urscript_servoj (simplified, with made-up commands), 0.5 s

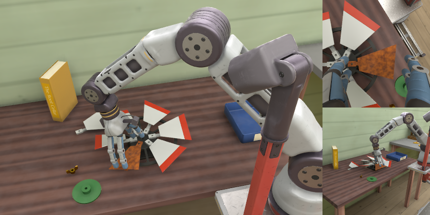R joints -57 41 89 -1 67 -92, 595 459 118, -15 -26 -95, -86 50 0, 126, tips 19 -72 147, 18 74 147, -18 72 147, -18 -71 147. Torso joints 372. Base. Camera -147 470 884, 77 -13 -63, -20 -98 -4
servoj([-1.0004, 0.7175, 1.5528, -0.0190, 1.1722, -1.6038])
rq_move(0)
set_thumb([0.019, -0.072, 0.147])
set_index([0.018, 0.074, 0.147])
set_middle([-0.018, 0.072, 0.147])
set_ring([-0.018, -0.071, 0.147])
set_torso([0.372])
set_base([0.000, 0.000, 0.0000])

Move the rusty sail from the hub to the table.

servoj([-1.0009, 0.7694, 1.5608, -0.0196, 1.1116, -1.6022])
set_thumb([0.019, -0.072, 0.146])
set_index([0.018, 0.072, 0.147])
set_middle([-0.018, 0.071, 0.147])
set_ring([-0.018, -0.072, 0.147])
